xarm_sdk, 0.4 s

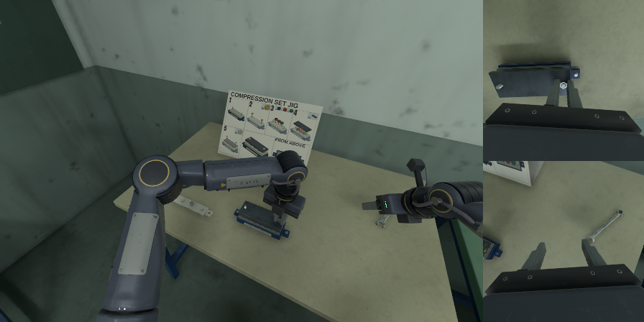R 444 -376 155, 56 5 -83, 9 -100 0, 68. L 446 -102 68, 0 0 -100, -52 -85 0, 13. Base. Camera 57 2 645, 76 4 -65, 5 -100 0
right.set_servo_cartesian([444.5, -376.2, 155.2, -179.9, -34.1, 5.1])
right.set_gripper_position(524)
left.set_servo_cartesian([445.5, -101.8, 67.8, 179.8, 0.0, -31.5])
left.set_gripper_position(98)
base.move(0.0, 0.0, 0.0)

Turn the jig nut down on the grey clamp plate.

right.set_servo_cartesian([444.4, -376.2, 155.3, -179.9, -34.1, 5.1])
left.set_servo_cartesian([445.4, -101.7, 68.0, 179.8, -0.3, -86.4])
left.set_gripper_position(74)
